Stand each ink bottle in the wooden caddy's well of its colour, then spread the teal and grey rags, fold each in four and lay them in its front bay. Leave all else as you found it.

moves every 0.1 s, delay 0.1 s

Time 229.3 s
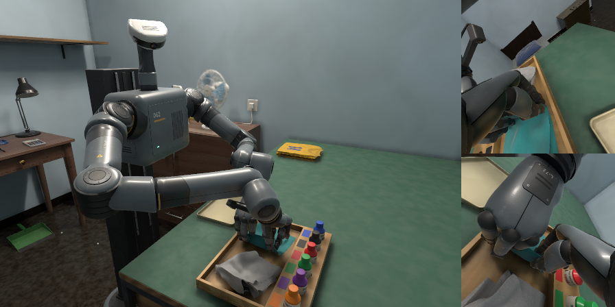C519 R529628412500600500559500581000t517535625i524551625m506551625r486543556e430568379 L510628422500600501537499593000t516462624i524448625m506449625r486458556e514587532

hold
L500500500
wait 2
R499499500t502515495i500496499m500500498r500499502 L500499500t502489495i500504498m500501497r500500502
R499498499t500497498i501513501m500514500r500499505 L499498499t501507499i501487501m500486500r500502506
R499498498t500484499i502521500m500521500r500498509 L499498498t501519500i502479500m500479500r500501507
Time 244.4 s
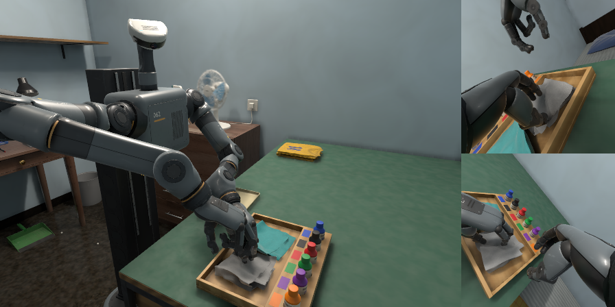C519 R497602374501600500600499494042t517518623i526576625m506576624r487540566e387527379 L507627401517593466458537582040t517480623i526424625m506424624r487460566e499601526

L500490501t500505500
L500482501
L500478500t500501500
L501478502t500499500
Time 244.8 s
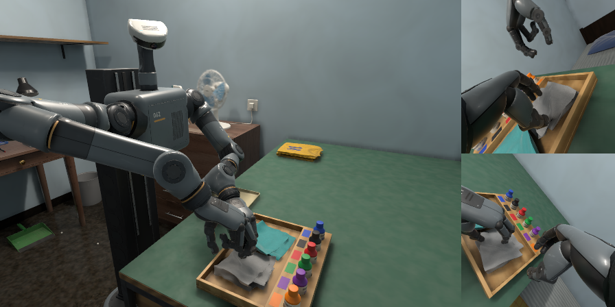C519 R497602374501600500600499494042t517518623i526576625m506576624r487540566e387527379 L507621401517593467458537582044t517484623i526424625m506424624r487460566e500599526

L504480511502498501500t500498500
L507482521505497503500e511494510
L510484532507496504500e513494517
L513486540508495505500e512495522
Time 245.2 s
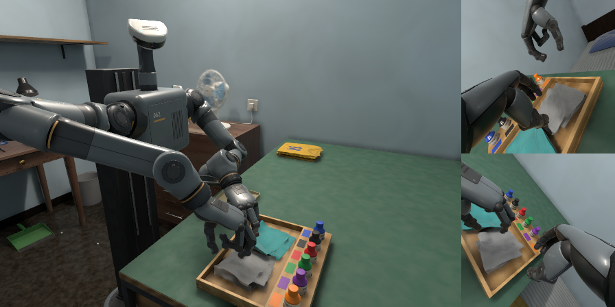C519 R497602374501600500600499494042t517518623i526576625m506576624r487540566e387527379 L510613410515595473453531583042t517483623i526424625m506424624r487460566e505597530

L514487543508494506500e510496524
L514487543509494506500
L514487544509494506500
L514487544509494506500
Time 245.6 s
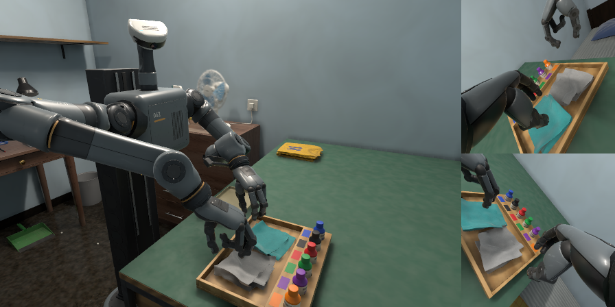C519 R498602374501600500600499494042t517518623i526576625m506576624r487540566e387527379 L516607429508599485444517581042t517483623i526424625m506424624r487460566e508596541

L514487543510495505500
L514488542509495505500
L512490534507495505500
L508493524506496504500
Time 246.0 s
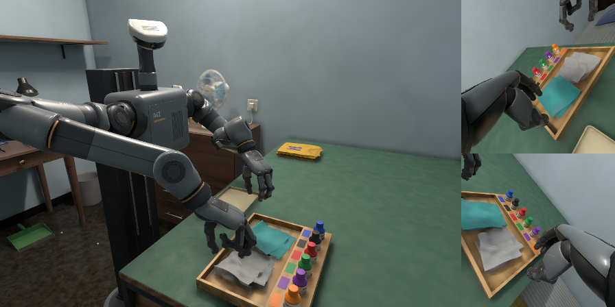C519 R498602374501600500600499494042t517518623i526576625m506576624r487540566e387527379 L521602447501600497437503578042t517483623i526424625m506424624r487460566e510594549

L504497512
hold
L500500500
hold
hold
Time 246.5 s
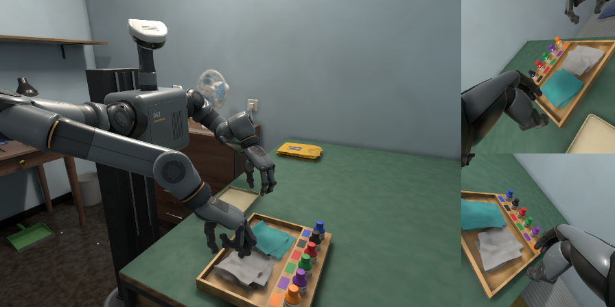C519 R497602374501600500600499494042t517518623i526576625m506576624r487540566e387527379 L522601450499600500436500576042t517483623i526424625m506424624r487460566e510593550

R499496499t500494500i501506500m500506500 L501496503t500506500i501494499m500494500e503496503
R497492498t500488500i501512500m500512500 L501492506t500511500i501489500m500489500
R496486496t500484500i501515500m500515500 L501486511t500516500i501485500m500485500
R495481494 L502481514
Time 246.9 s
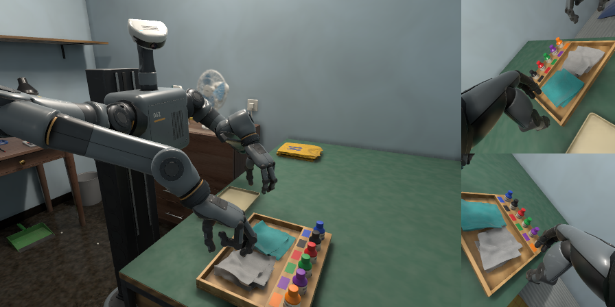C519 R496599373501600500600499494063t517507624i527587625m506587624r487540566e386523380 L523598452500600500436500576063t517492624i527413625m506414624r487460566e512592552

R494478493 L503479515
R494478493 L503479515t500502500
R494479493 L502479515
R494480493 L502480514
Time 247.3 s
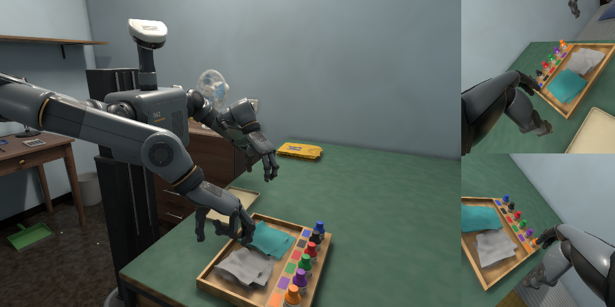C519 R494589370501600500600499494075t517501623i528592625m506592624r487540566e384517384 L524589459500600499435500576075t517499623i528408625m506408624r487460566e513590554

R495484495500500501500 L502484511
R497489497 L501489508
R498495498 L501495504
R499499499
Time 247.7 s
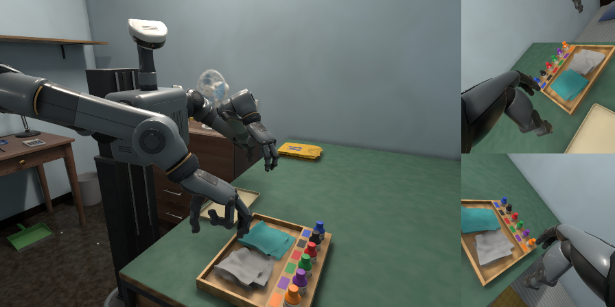C519 R492584368500600500600500494075t517501623i528592625m506592624r487540566e383514386 L524584462500600500436500577075t517499623i528408625m506408624r487460566e514588555

R500500500 L500500500
hold
hold
hold
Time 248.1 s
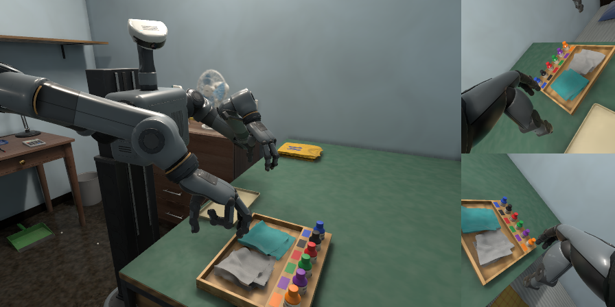C519 R492584368500600500600500494075t517501623i528592625m506592624r487540566e383514386 L524584462499600500436500576075t517499623i528408625m506408624r487460566e514588555

hold
hold
hold
hold
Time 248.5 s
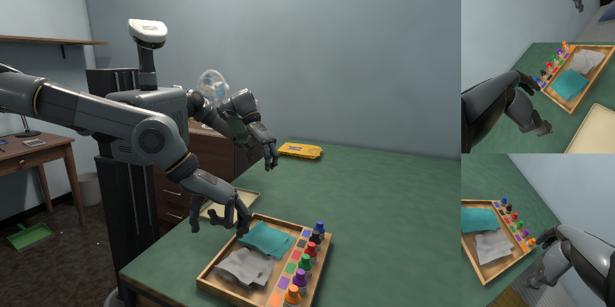C519 R492584368500600500600500494075t517501623i528592625m506592624r487540566e383514386 L524584462499600500436500576075t517499623i528408625m506408624r487460566e514588555

done
